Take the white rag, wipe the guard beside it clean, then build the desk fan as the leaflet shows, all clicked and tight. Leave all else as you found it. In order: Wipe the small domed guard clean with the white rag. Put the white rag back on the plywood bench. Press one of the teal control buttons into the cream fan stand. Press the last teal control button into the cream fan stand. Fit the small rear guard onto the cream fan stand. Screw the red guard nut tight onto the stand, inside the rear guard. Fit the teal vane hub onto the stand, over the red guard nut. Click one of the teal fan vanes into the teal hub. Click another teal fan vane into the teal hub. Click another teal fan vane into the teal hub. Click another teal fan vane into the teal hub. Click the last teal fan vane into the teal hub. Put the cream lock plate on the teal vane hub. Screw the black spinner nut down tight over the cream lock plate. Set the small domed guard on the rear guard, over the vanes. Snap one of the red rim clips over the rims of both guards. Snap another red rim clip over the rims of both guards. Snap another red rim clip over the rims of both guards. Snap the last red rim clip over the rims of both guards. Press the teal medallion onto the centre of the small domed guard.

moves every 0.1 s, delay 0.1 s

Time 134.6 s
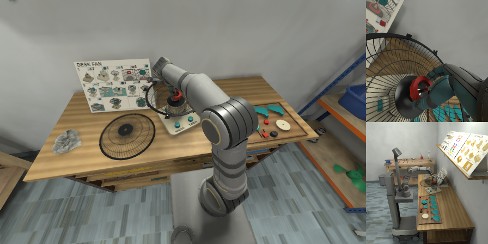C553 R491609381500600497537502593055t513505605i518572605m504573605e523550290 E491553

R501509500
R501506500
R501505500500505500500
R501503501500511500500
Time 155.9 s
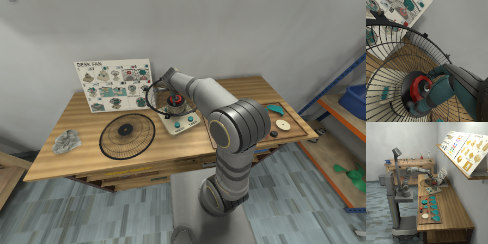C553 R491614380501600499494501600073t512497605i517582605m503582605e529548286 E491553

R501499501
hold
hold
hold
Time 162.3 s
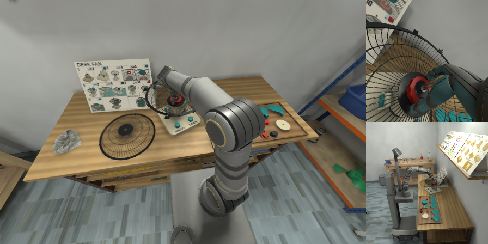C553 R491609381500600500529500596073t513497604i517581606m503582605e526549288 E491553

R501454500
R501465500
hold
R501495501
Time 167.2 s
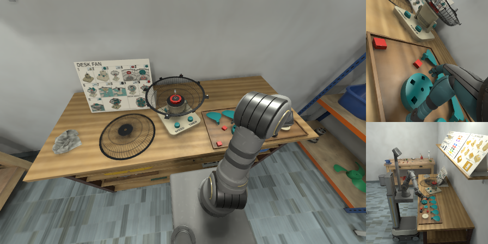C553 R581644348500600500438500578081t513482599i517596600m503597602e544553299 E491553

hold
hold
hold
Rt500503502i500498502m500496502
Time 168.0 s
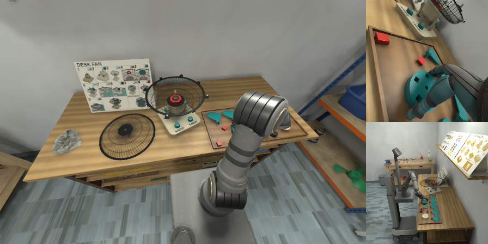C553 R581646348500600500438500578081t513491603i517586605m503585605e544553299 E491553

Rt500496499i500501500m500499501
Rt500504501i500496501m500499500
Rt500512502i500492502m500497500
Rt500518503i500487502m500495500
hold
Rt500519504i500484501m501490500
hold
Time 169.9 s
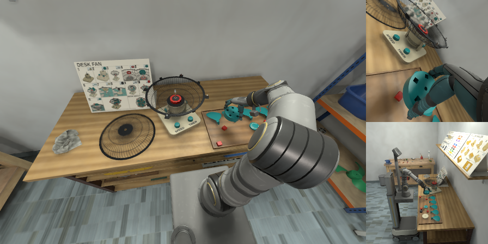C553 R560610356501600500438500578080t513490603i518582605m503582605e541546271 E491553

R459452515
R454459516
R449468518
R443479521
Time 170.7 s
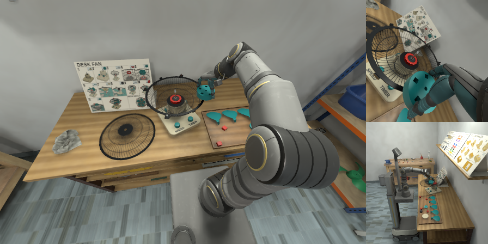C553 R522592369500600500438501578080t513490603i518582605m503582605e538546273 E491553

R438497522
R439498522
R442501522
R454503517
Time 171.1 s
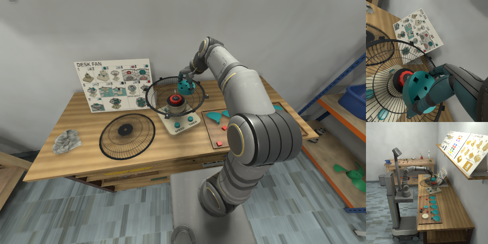C553 R499591377500600500438501578080t514490603i518582605m503582605e532547282 E491553

R470504512t499521504
R485503506
R494502503
hold
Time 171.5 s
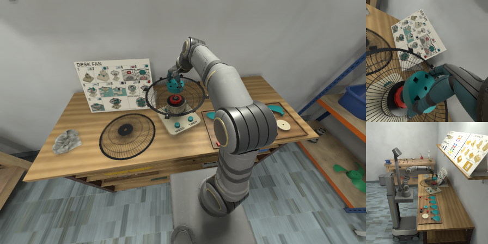C553 R491592380500600500438500578080t514490603i518583605m503582605e529548286 E491553

hold
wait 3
R501502500500500499500
R500505500500500498500
R500507501
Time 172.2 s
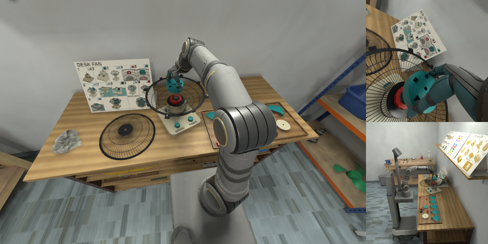C553 R491593380501600500438500578080t514490603i518583605m503582605e528548286 E491553

R500507501
R501506501t498521504m501492500
R501505500
R501504500
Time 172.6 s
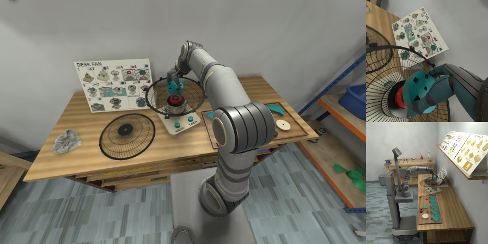C553 R491595381502600500438501578080t513490603i518583605m503582605e528548286 E491553

R501503500
R501502500
hold
hold
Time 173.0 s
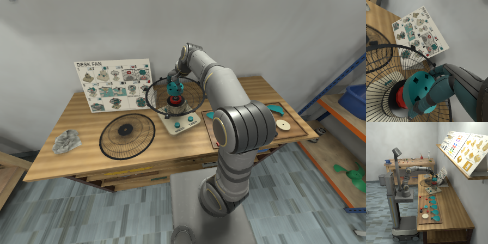C553 R491597380502600500438501578080t512490603i518583605m503583605e528548286 E491553

Rt501521504
hold
R500501501
R500506501
R501512500
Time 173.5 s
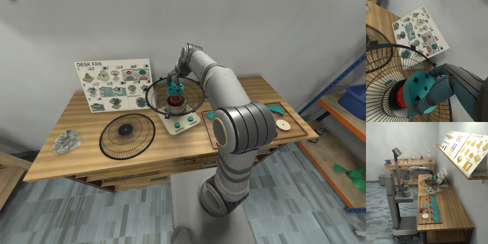C553 R491597381502600500438501578080t513490603i518583605m503583605e528548286 E491553

R501516500
R501517500
R500517501
R500516500
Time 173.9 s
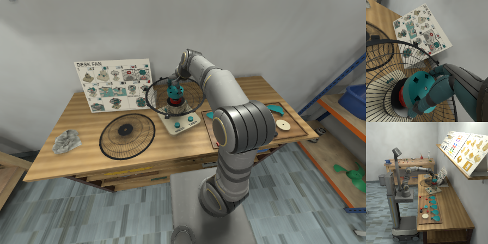C553 R491603380502600500438501578080t513490603i518583605m503583605e528548287 E491553

R500513501
R501511500
R501508501
R501506500
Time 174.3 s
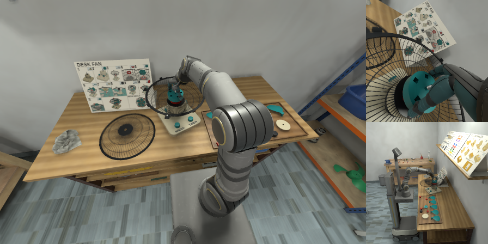C553 R491607381502600500438501578080t513490603i518583605m503583605e528548287 E491553

R500504500
hold
hold
R501500501t501516503i499489501m501494500
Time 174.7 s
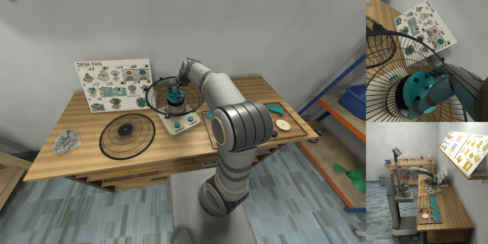C553 R491608381502600500438501578080t513490603i518583605m503583605e528548287 E491553

R501499501t500505502i500496501m500498500
Rt500499500i500501500m500501500
Rt500499499i500502500m500501500
R501498500t500498499i500502500m500502500
Rt500498499i500502500m500503500
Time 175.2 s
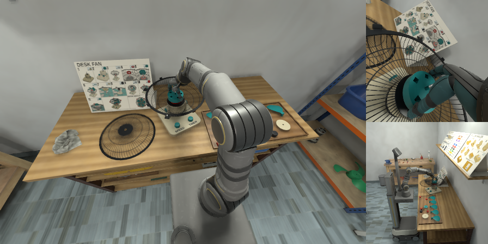C553 R491608381502600500438501578081t513488603i518584605m503584605e528549287 E491553

R500496500t500494497i500506499m500507499
R500494500t499493496i500510496m500511497
R500487500t500495497i500508496
R501481500t501499499
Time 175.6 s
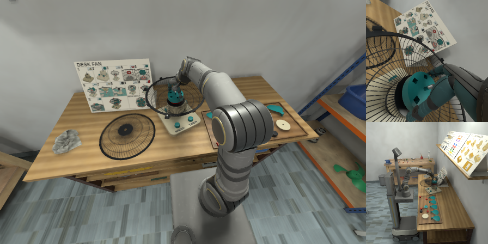C553 R491607380502600500438501578081t513482600i518593603m503593604e528548287 E491553

R501477501t503502501i500502498
R501479501t502502501i500503498
R501485501i500503498
Ri500503498
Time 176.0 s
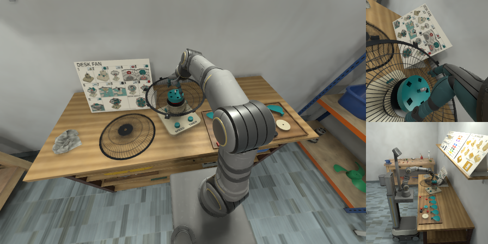C553 R491599381502600500438501578081t515484600i518592603m503596602e528548286 E491553

Rt498500500i500503498
Ri500503498
R500500500i500503498
Ri500503498
Ri499502498m500494501
Rt500502501i498501499m500472498
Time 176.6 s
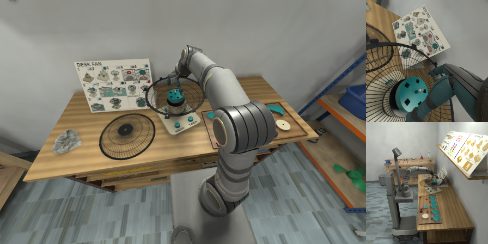C553 R491598380502600500438501578081t513484600i517592603m503595602e528548286 E491553

Rt499504502i496499500m501452483
Rt499505503i496498500m502450466
Rm502468466
hold
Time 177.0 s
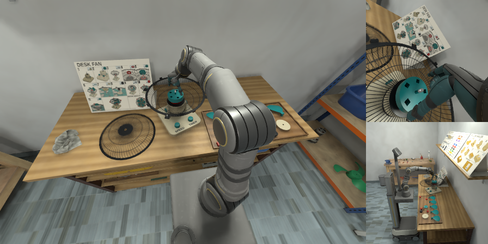C553 R491598380502600500438501578066t513487602i513587604m504544580e528548286 E491553

hold
Rm500499494
R503498500t500503501i500497500
R517489498498495499500t500509501i500492500
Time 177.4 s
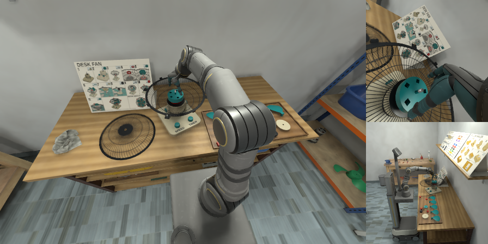C553 R491598380502600500438501578059t512489603i513584605m505537563e528548286 E491553

R533480496495489499500t500512501i500489500
R548481495493483499500t500512501
R555489494493481498500t500512500i500492499
R558496493493480498500t500512500i500489500
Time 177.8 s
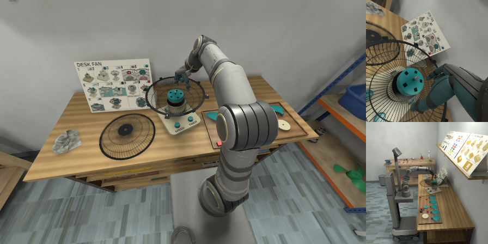C553 R505592378504600494425507566039t512503605i513573605m505537562e531549288 E491553

R559498492492479497500t500511500i500488500
R559499492492479497500t500510500i500495500
R559499493492479496500t500508500i500495500
R559500492493480495500t500501500i500495500
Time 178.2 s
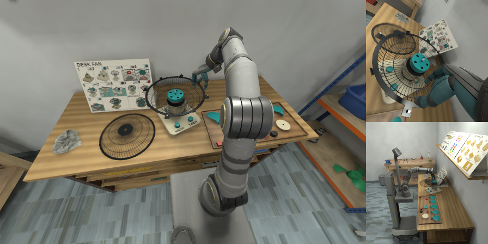C553 R526592375510599487411515544022t512515605i513563605m505537562e534551296 E491553

R559500492493480495500i500498500
R560501492493480494500t500499500i500499500e512516529
R559505492494480494500t501507499i501494499m500500499e514518528
R555515492495480494500t501502500i499500500m500500501e514516522
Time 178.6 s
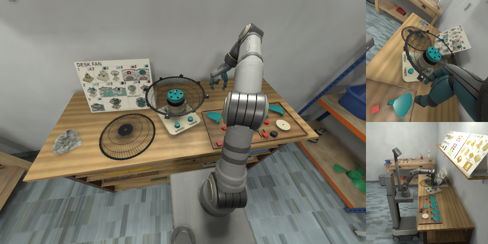C553 R548592372521597484405523519020t512516605i513559605m505537562e538557306 E491553

R551527492495482494500t500504499i500497499m500500501e513513516
R543540493496485495500t500500501i500503500m500500501
R535550495497488496500i500502500
R529555496498490496500
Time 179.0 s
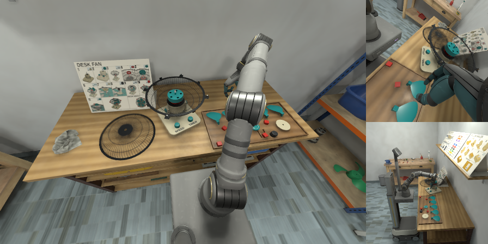C553 R565605369529594484404529499017t513518605i513559605m505537563e543560310 E491553

R526556496498491496500
R526556496498492496500t500500499
R525554496499492496500
R519542497500494497500
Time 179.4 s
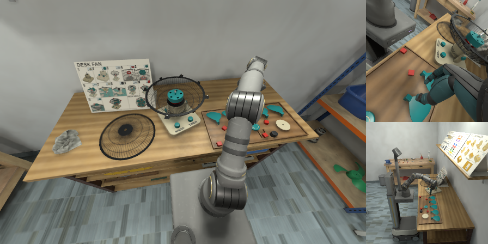C553 R574626368535593485407533488017t513519604i513560605m505537563e544564314 E491553

R512527498500495498500
R506512499
R502505500
hold
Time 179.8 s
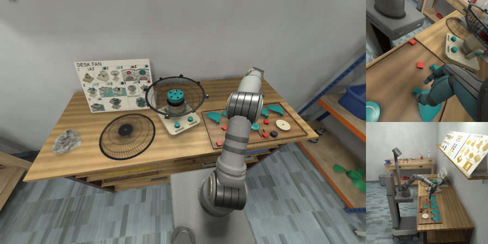C553 R578633367537592487408535483018t513518604i513560605m505537563e545565315 E491553

hold
R500500500
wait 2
R502510500
R503520501
R503524501
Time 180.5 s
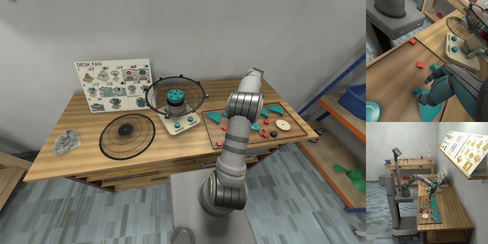C553 R578635367537592487408535484018t513518604i513560605m505537563e546566316 E491553

R502521501
R501515500
R500511500e498504504
R500506500e497503503
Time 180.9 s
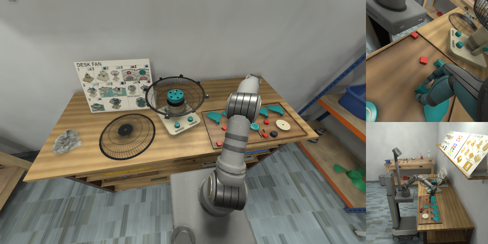C553 R579642367537592487408535484018t513518604i513560605m505537563e546568318 E491553

hold
hold
Rt500502500i500498500
Rt500504500i500496500
hold
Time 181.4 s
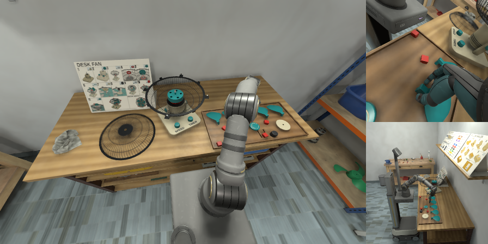C553 R579643367537592487408535484017t513519604i513559605m505537563e545568318 E491553

Rt500504500i500496500
Rt500503500i500496500
Rt500503500i500496500
Rt500503500i500496500
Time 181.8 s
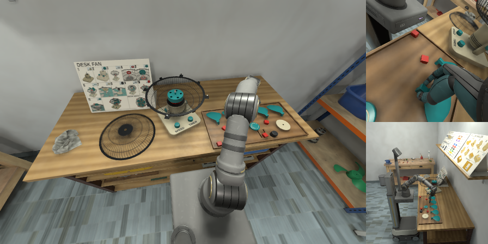C553 R579643367537592487408535484010t513523604i513555605m505537563e545568318 E491553

Rt500503500i500496500
Rt499503500i500495500
Rt500499500i500499500
Rt500505499i501494498m500500499
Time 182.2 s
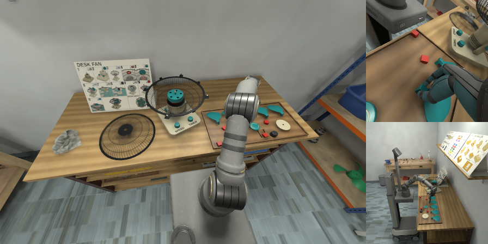C553 R579643367537592487408535484006t513525604i513551606m505537563e545568318 E491553

R500500500t501512496i502489495m500500497
Rt502516495i503485494
Ri502487495m500500497
Rt501516495i502486495m500500497
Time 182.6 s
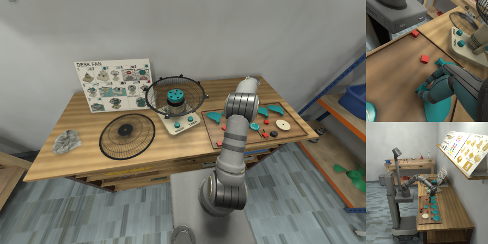C553 R579643367537592487408535484005t513526604i514549605m505537560e545568318 E491553

hold
Rm500500497
Rt502515495
R500496500
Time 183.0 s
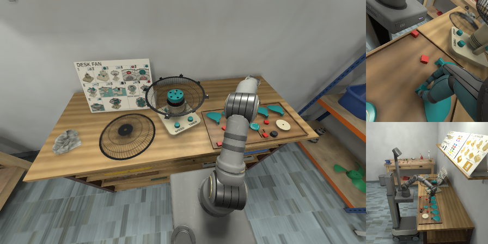C553 R579643367537592487408535484004t513527604i513550605m505537557e545568318 E491553

R497478501500502501500m500500498
R492458502500505502500
R482447504501510503500
R473448505501515504500m500500498
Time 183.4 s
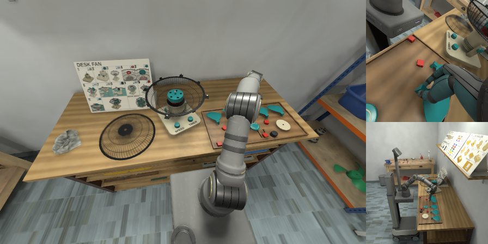C553 R576631368535593485406533489004t513527604i513550605m505537555e545565315 E491553

R466453506502519505500
R463456507502521505500
R462458507503522505500
R463459507503521505500
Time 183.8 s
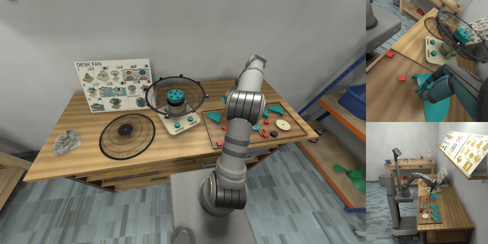C553 R562615370525595480405528514004t513527604i513550605m505537553e542559309 E491553

R463459507504521505500
R463459507504521504500
R463460507504521504500
R464463506504521504500
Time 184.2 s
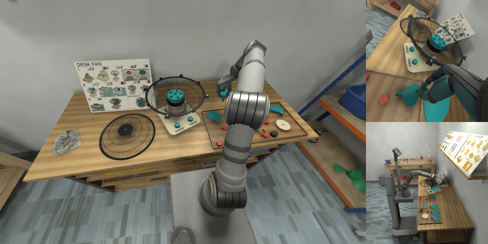C553 R549600373515597480411522540004t513527604i513550605m505537553e538554302 E491553

R464470506505521504500
R463477506505522503500
R463486506505522503500
R463492507505521502500
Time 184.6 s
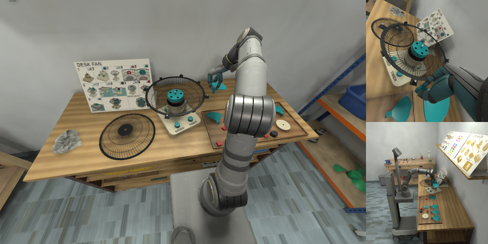C553 R535591375506598483424516563004t513527604i513550605m505537553e535550294 E491553

R463496507505521502500
R463498506506521501500
R463498506506521501500
R463499506506521501500
